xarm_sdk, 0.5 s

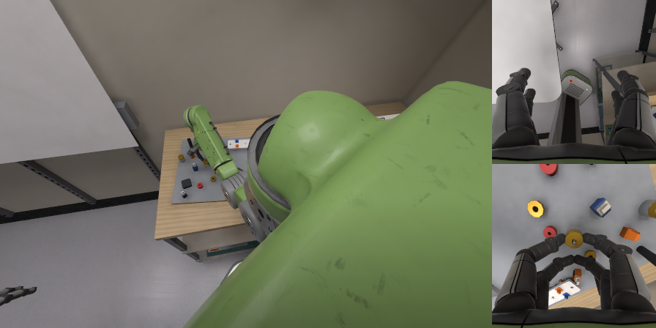R 514 -393 76, 1 0 -100, 100 2 1, 22, tips 19 -18 146, 18 20 146, -18 6 142, -18 -6 141. L 516 322 201, 0 0 -100, 52 -85 0, 126, tips 18 74 147, 18 -74 147, -18 -74 147, -18 74 147. Base. Head -56 55. Camera 76 -60 778, 32 -48 -82, -83 -56 0
right.set_servo_cartesian([514.0, -393.3, 75.6, 179.7, 0.1, 91.2])
right.set_gripper_position(146)
right.move_thumb(18.5, -18.2, 146.1)
right.move_index(18.4, 19.6, 146.2)
right.move_middle(-18.4, 5.7, 141.6)
right.move_ring(-18.4, -5.8, 141.4)
left.set_servo_cartesian([515.7, 322.5, 201.1, 179.9, -0.1, 31.3])
left.set_gripper_position(850)
left.move_thumb(18.4, 74.0, 146.6)
left.move_index(18.4, -74.1, 146.5)
left.move_middle(-18.4, -74.1, 146.5)
left.move_ring(-18.4, 74.1, 146.5)
base.move(0.0, 0.0, 0.0)
head.move(-56.0, 55.0)

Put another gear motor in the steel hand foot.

right.set_servo_cartesian([399.2, -461.6, 113.2, 179.7, 0.2, 113.5])
right.set_gripper_position(45)
right.move_thumb(18.5, -0.9, 139.2)
right.move_index(18.4, -5.5, 136.0)
right.move_middle(-18.4, -3.0, 137.7)
right.move_ring(-18.4, 2.6, 137.0)
left.set_servo_cartesian([514.8, 322.4, 201.6, 179.9, -0.2, 31.3])
base.move(0.1, 0.0, 0.0)
